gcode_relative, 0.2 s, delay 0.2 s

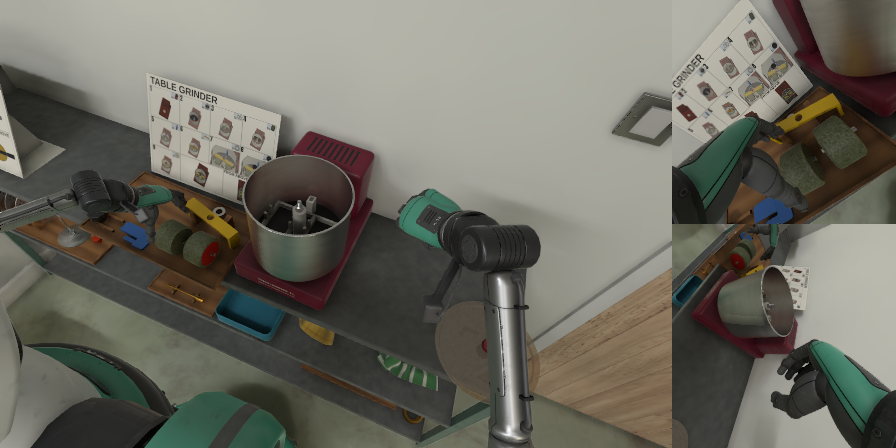R 474 -329 359, 53 -22 -82, 37 93 -1, 26, tips 15 26 124, 21 67 125, 4 67 125, -13 68 122, -27 70 109. L 458 253 118, 0 0 -100, -99 14 0, 96, tips 15 10 124, 21 -102 125, 4 -104 126, -13 -105 121, -28 -104 103. Base. Camera 68 -275 833, 60 16 -78, 34 -94 8

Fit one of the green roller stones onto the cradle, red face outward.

T1 G91 G1 X0.0 Y0.0 Z0.0 A0.0 B0.0 C0.0 S26.0
T2 G91 G1 X-0.2 Y0.1 Z-12.4
